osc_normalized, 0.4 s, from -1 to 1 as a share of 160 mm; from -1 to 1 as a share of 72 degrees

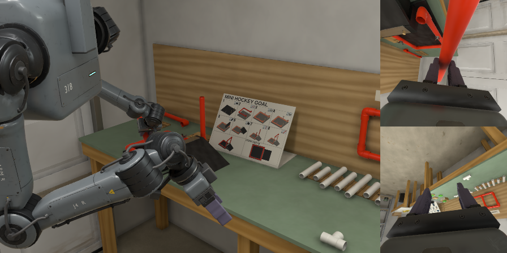R 429 -86 357, 52 22 -83, -39 92 0, 64. L 15 686 229, -43 65 -63, -86 -50 8, 25. Base. Camera 526 -886 873, -18 92 -36, 98 18 -4

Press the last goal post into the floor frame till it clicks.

[0.000, 0.000, 0.000, 0.000, 0.000, 0.000, -0.36, 0.142, 0.085, 0.085, -0.099, 0.299, -0.203, 0.99, 0.000, 0.000, 0.000]
